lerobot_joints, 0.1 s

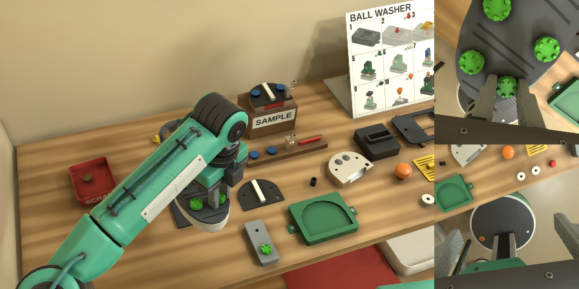R joints 129 29 -82 87 -54 115 -111, 486 -121 395, 0 0 -100, 0 -100 0, 110. L joints 123 72 -92 122 115 -109 -86, 413 354 204, 0 0 -100, 65 -76 0, 23. Torso joints 449. Base. Camera -136 428 934, 68 -9 -72, -13 -99 0
{"right_j1.pos": 128.7, "right_j2.pos": 28.7, "right_j3.pos": -82.4, "right_j4.pos": 87.3, "right_j5.pos": -54.3, "right_j6.pos": 115.2, "right_j7.pos": -110.8, "right_grip.pos": 100, "left_j1.pos": 122.6, "left_j2.pos": 71.8, "left_j3.pos": -91.9, "left_j4.pos": 121.9, "left_j5.pos": 114.8, "left_j6.pos": -108.8, "left_j7.pos": -85.6, "left_grip.pos": 21, "t1.pos": 449.5, "forward.pos": 0.0, "left.pos": 0.0, "turn_left.pos": 0.0}

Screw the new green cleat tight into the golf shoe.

{"right_j1.pos": 128.7, "right_j2.pos": 28.6, "right_j3.pos": -82.4, "right_j4.pos": 87.2, "right_j5.pos": -54.3, "right_j6.pos": 115.2, "right_j7.pos": -110.8, "right_grip.pos": 100, "left_j1.pos": 122.0, "left_j2.pos": 72.0, "left_j3.pos": -91.1, "left_j4.pos": 121.9, "left_j5.pos": 114.7, "left_j6.pos": -109.0, "left_j7.pos": -103.2, "left_grip.pos": 0, "t1.pos": 449.2, "forward.pos": 0.0, "left.pos": 0.0, "turn_left.pos": 0.0}
